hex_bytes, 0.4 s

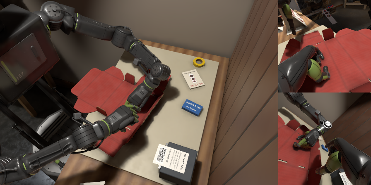R -58 780 428, 41 88 25, 60 -47 65, 57, tips 15 -3 124, 15 96 126, 6 43 74, -10 40 66, -22 39 60. L -74 884 577, -35 91 23, 55 0 83, 14, tips 17 -26 106, 17 -67 108, 6 -43 75, -10 -40 66, -22 -39 60. Base. Camera 895, -3 81 58, 100 3 0

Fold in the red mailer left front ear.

61C7D980870C7E770C6758008008008008008008008008008008008008008008007FB800800800800800DBF800800800800800800800800800800800800800800800800800800
